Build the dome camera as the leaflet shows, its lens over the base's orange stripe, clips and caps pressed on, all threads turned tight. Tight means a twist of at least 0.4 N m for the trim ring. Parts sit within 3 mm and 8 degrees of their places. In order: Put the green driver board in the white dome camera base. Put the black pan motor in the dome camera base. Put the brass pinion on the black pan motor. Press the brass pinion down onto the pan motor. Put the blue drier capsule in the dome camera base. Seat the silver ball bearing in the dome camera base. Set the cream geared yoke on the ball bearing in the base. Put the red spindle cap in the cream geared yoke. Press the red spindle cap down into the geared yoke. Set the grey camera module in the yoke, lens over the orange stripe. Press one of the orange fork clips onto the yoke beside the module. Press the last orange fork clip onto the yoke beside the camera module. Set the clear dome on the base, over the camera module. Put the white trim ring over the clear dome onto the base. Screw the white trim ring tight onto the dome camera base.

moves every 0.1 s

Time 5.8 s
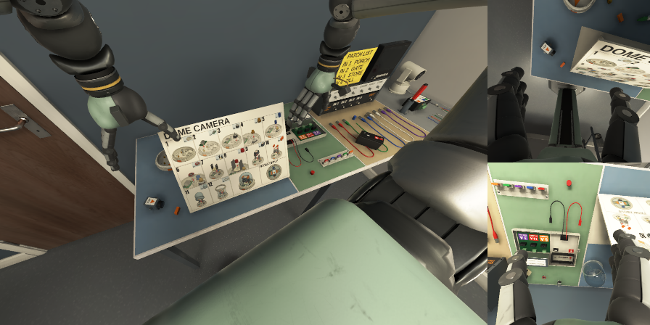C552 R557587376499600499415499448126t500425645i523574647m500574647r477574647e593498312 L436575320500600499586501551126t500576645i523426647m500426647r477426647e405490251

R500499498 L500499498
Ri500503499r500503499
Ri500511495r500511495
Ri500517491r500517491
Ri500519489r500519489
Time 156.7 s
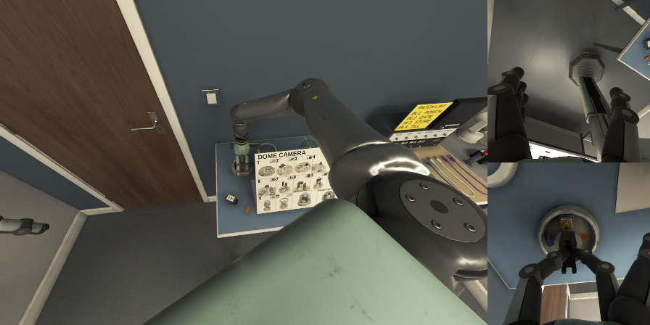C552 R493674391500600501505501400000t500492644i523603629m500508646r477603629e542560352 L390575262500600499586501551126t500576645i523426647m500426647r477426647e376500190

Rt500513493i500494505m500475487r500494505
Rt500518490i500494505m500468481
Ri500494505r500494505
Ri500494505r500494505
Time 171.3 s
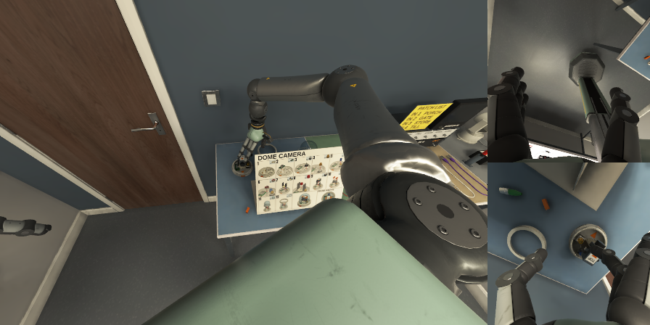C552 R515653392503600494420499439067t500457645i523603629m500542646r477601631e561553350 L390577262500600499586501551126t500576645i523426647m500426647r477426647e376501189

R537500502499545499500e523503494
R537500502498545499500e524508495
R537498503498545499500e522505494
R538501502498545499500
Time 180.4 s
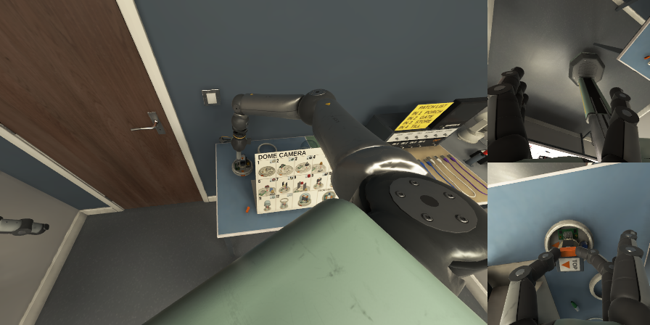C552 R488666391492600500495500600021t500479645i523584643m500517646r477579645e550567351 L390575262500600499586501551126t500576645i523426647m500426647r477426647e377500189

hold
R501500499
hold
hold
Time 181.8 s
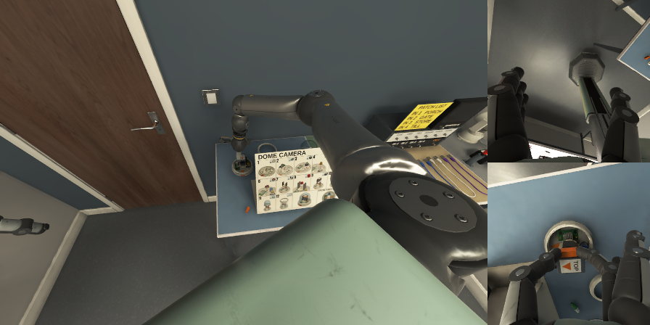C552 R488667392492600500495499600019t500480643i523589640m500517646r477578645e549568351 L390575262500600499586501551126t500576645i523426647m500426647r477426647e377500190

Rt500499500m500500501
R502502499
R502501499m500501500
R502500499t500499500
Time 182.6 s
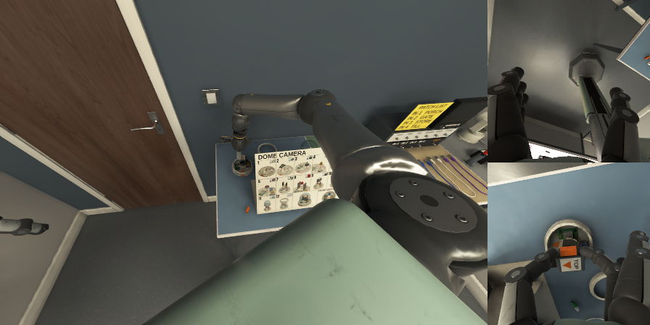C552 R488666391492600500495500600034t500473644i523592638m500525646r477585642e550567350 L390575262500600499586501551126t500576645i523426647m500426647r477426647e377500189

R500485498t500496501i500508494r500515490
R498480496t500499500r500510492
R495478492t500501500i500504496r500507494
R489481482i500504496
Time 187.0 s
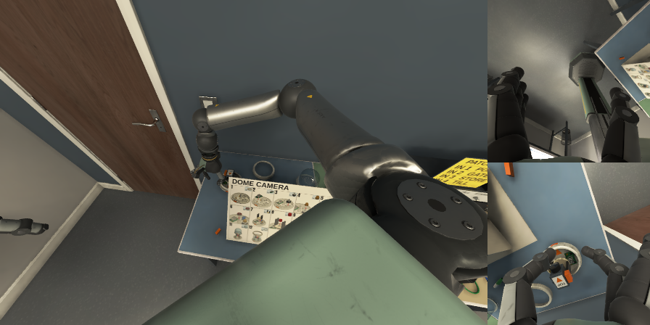C552 R460658347495600491409499542039t500470645i523603629m500527646r477603629e534561351 L390575262500600499586501551126t500576645i523426647m500426647r477426647e377500189

R477507456499457500500
R480509454499457500500
R484510452499457500500
R491512452499458500500e467501489
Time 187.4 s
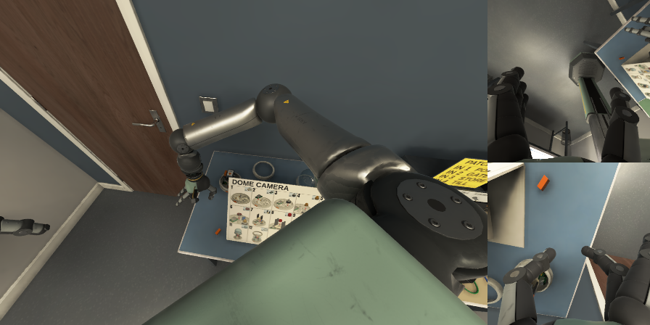C552 R453663329501599489401500485039t500470645i523603629m500527646r477603629e518562347 L390575262500600499586501551126t500576645i523426647m500426647r477426647e377500189

R504515455499458500500e476501491
R516517458499459500500e483504493
R519518466499466500500
R516517477499475499500e493512495
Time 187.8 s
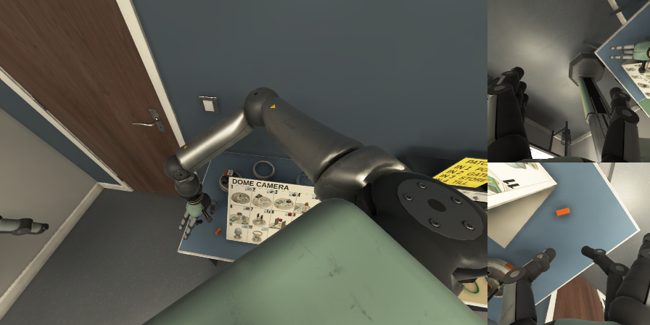C552 R458671310508599492429500429039t500470645i523603629m500527646r477603629e510562344 L391575262500600499586501551126t500576645i523426647m500426647r477426647e377500189

R509511489500487499500e498512497
R503504496500496500500e500505499
hold
hold
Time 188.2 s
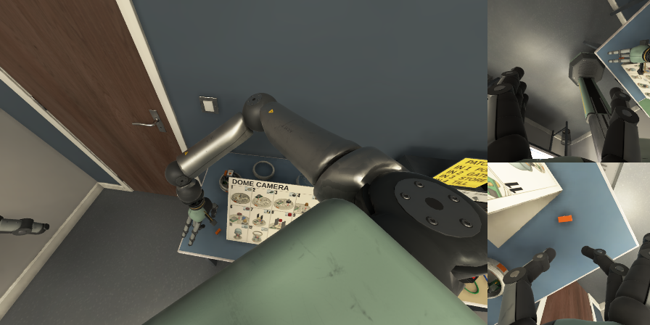C552 R459673308509599492435500424039t500470645i523603629m500527646r477603629e510565343 L390575262500600499586501551126t500576645i523426647m500426647r477426647e377500189

R512505492500499500500
R522511485500498500500
R525518483500497500500
R521522486500497500500
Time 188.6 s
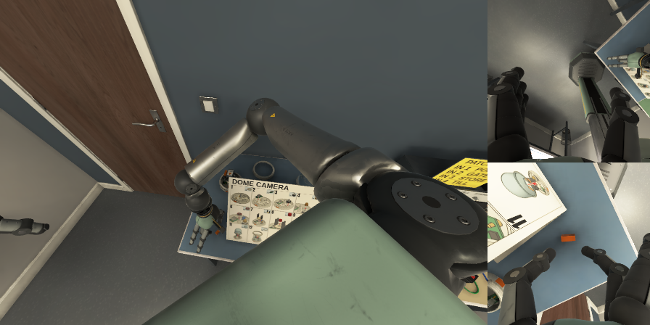C552 R467679303510599492438500422039t500470645i523603629m500527646r477603629e512569344 L390575262500600499586501551126t500576645i523426647m500426647r477426647e377500189

R513521491
R505516497
R501509499
hold
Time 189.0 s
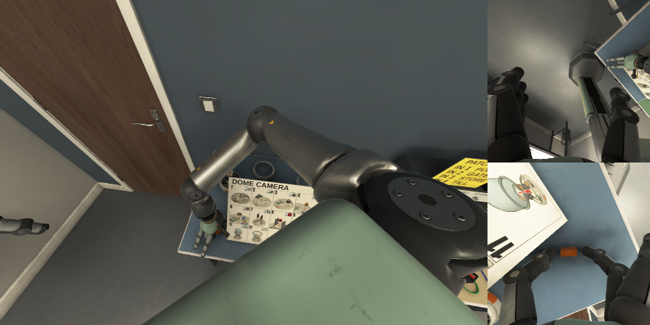C552 R469685301510599492438500421039t500470645i523603629m500527646r477603629e513574343 L390575262500600499586501551126t500576645i523426647m500426647r477426647e377500189

hold
hold
hold
hold
R502500501
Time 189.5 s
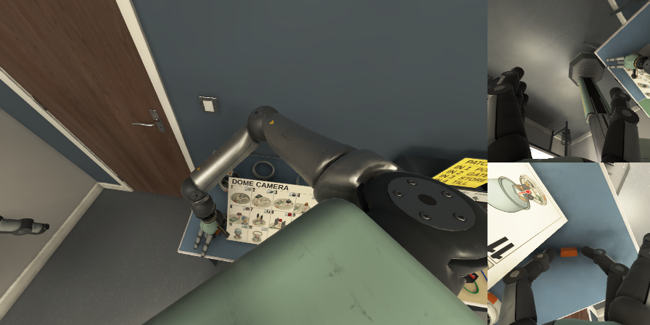C552 R469685301510599492438500421039t500470645i523603629m500527646r477603629e513574343 L390575262500600499586501551126t500576645i523426647m500426647r477426647e377500189

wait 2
R501499499
hold
Rt500501500m500499500
R501499499t500504500m500496500
R500500498501499500500
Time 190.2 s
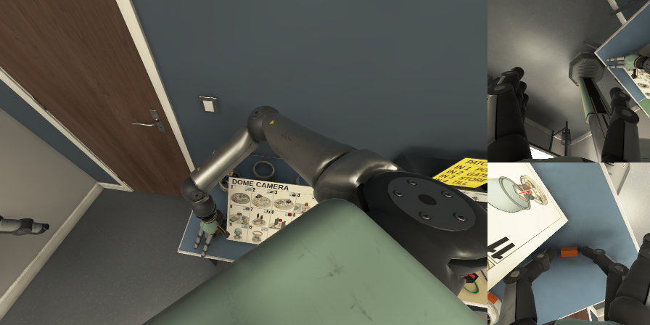C552 R469685301510599492438500421036t500472645i523603629m500526646r477603629e513574343 L390575262500600499586501551126t500576645i523426647m500426647r477426647e377500189

Rt500504500m500496500
Rt500504500m500496500
Rt500504500m500496500
R502499500t500504500m500496500
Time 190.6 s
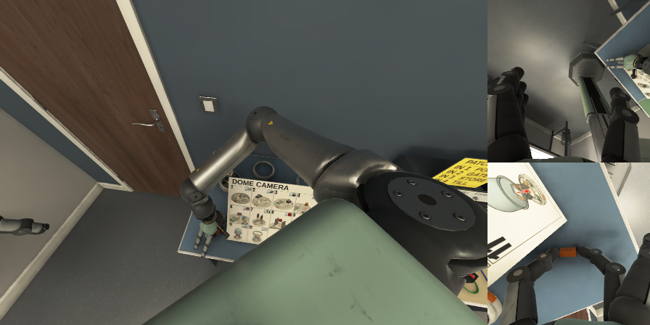C552 R469685301510599493439501421027t500476644i523603629m500521646r477603629e512575342 L390575262500600499586501551126t500576645i523426647m500426647r477426647e377500189

Rt500504500m500496500
Rt500504500m500496500
Rt500499500i500499501m500499500
Rt500504499i500497503m500492498r500499501
Rt500509497i500494505m500485494r500495504
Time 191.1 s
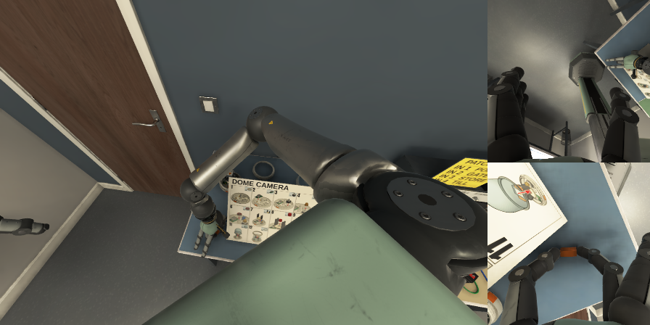C552 R469685301510599493439501421024t500478645i523603629m500519647r477602629e512574342 L390575262500600499586501551126t500576645i523426647m500426647r477426647e377500189

Rt500512496i500494505m500482493r500492506
Rt500512496i500494505r500493506
Rt500513495i500494505m500483493r500494505
Rt500513496i500494505r500493505
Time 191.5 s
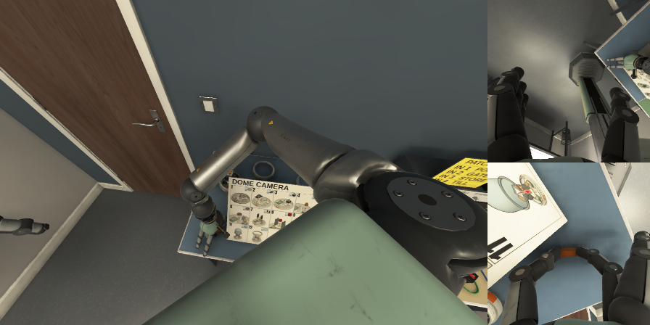C552 R469685301510599493439501421021t500479644i523595636m500518646r477594636e512574342 L390575262500600499586501551126t500576645i523426647m500426647r477426647e377500189

R501497499i500493505m500482493
R501482499
R500466501r500495503e503477507
R496456506500498501500i500497502r500494503e502470507
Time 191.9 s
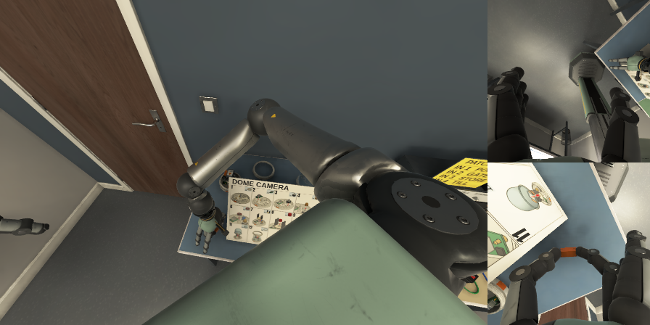C552 R468675301509599493439500420021t500479644i523589640m500518646r477588641e513570344 L390575262500600499586501551126t500576645i523426647m500426647r477426647e377500189

R490455512499497500500e499467505
R482464523499495499500i500497502r500495502
R475475534500493500500i500499500r500495502
R474485542500492500500r500495502
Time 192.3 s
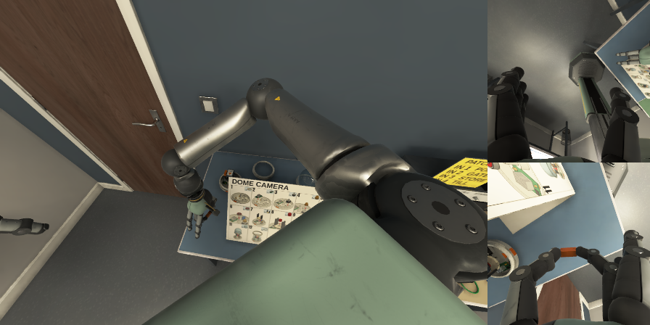C552 R461662311510599494445500416021t500479644i523586642m500518646r477581643e512557345 L390575262500600499586501551126t500576645i523426647m500426647r477426647e377500189

R480492545500491500500
R494494547500491500500i500497502
R509494548501492500500i500495503
R522495547501492500500e519487509
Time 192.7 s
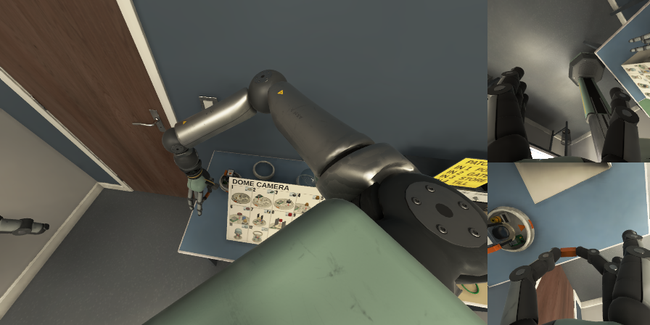C552 R458659334511599495458500409021t500479644i523583643m500518646r477578645e514553346 L391575262500600499586501551126t500576645i523426647m500426647r477426647e377500189

R530496544501492500500i500498501
R535496541500492500500
R537496538500492500500
R537497537501492500500
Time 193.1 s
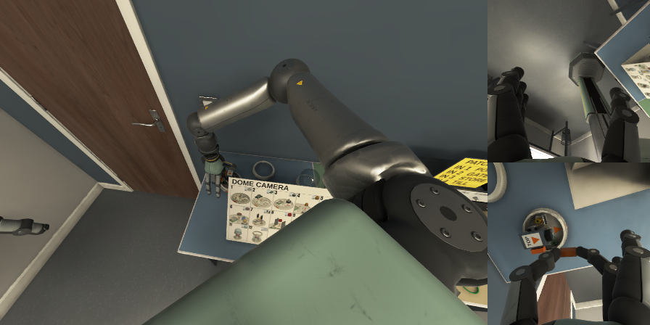C552 R471658350512599496468500405021t500479644i523582644m500518646r477578645e526548350 L390575262500600499586501551126t500576645i523426647m500426647r477426647e377500189

R536499535501492500500
R531504529500494500500e519496503
R522508521500496500500
R511506511
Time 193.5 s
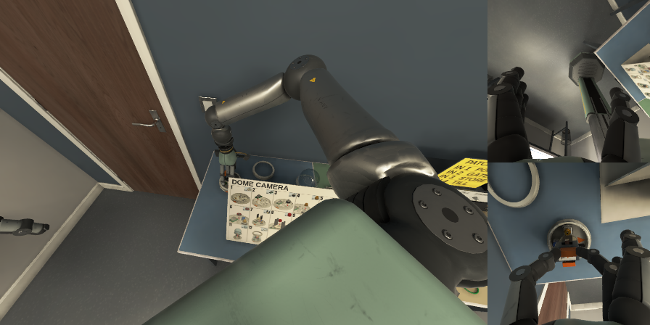C552 R483660363512599498478500403021t500479644i523582644m500518646r477578645e535547351 L390575262500600499586501551126t500576645i523426647m500426647r477426647e376500189

R504502502500499500500
hold
hold
hold
hold
